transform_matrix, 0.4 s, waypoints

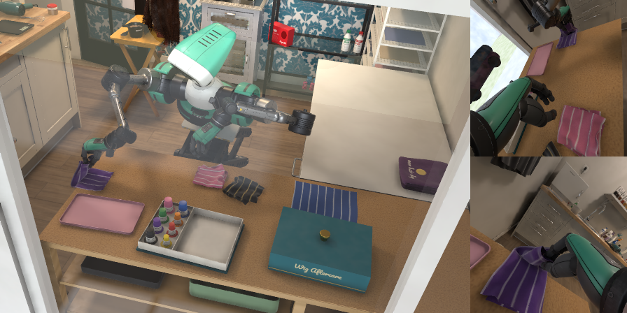R 670 -226 868, 7 -30 -95, 24 -92 31, 0, tips 17 40 125, 24 52 126, 7 47 125, -10 43 56, -22 42 51. L 486 175 945, -1 0 -100, -80 60 0, 17, tips 15 -31 124, 24 -63 125, 7 -62 125, -10 -41 66, -21 -39 59. Base. Camera 1789 809 1993, -76 -29 -59, -40 91 7
right matrix: 0.967 0.242 0.075 0.670 0.253 -0.920 -0.298 -0.226 -0.003 0.307 -0.952 0.868; gripper: 0.000; thumb: 0.017 0.040 0.125; index: 0.024 0.052 0.126; middle: 0.007 0.047 0.125; ring: -0.010 0.043 0.056; little: -0.022 0.042 0.051
left matrix: -0.596 -0.803 -0.006 0.486 -0.803 0.596 -0.004 0.175 0.007 0.002 -1.000 0.945; gripper: 0.017; thumb: 0.015 -0.031 0.124; index: 0.024 -0.063 0.125; middle: 0.007 -0.062 0.125; ring: -0.010 -0.041 0.066; little: -0.021 -0.039 0.059
base: 0.000 0.000 0.000

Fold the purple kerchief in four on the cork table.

right matrix: 0.968 0.234 0.095 0.664 0.253 -0.892 -0.376 -0.201 -0.004 0.388 -0.922 0.847; thumb: 0.018 0.063 0.115; index: 0.021 0.040 0.121; middle: 0.004 0.037 0.119; little: -0.021 0.041 0.052
left matrix: -0.600 -0.800 -0.007 0.486 -0.800 0.600 -0.010 0.175 0.012 0.000 -1.000 0.945; middle: 0.006 -0.063 0.125; ring: -0.010 -0.041 0.065
